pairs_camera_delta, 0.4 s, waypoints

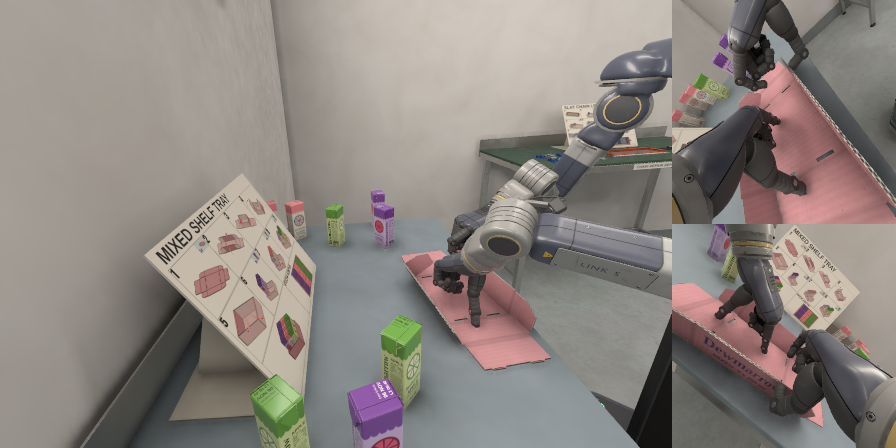R 296 83 721, -21 93 29, -95 -13 -30, 28, tips 16 17 107, 16 78 108, 6 44 75, -10 40 66, -21 39 60. L 251 159 641, 0 93 36, 12 35 -93, 71, tips 15 11 122, 14 -107 123, 6 -43 74, -10 -40 67, -21 -39 60. Base. Camera 1293, -7 -93 -37

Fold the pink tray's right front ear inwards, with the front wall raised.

R: position x=+12 y=-18 z=-5 rotation rx=+0.1 ry=+0.1 rz=-0.2 grip=+1 thumb thumb_x=+0 thumb_y=-1 thumb_z=+0 index index_x=+0 index_y=+0 index_z=+0 middle middle_x=+0 middle_y=+0 middle_z=+0 ring ring_x=+0 ring_y=+0 ring_z=-1 little little_x=+0 little_y=+0 little_z=-1 | L: position x=+2 y=+9 z=+3 rotation rx=-1.1 ry=+0.2 rz=-0.4 grip=-3 thumb thumb_x=+3 thumb_y=-3 thumb_z=+1 index index_x=+2 index_y=-4 index_z=-2 middle middle_x=+0 middle_y=+0 middle_z=+0 ring ring_x=+0 ring_y=+0 ring_z=+0 little little_x=+0 little_y=+0 little_z=+0 | base forward=+0 left=+0 turn_left=+0.0
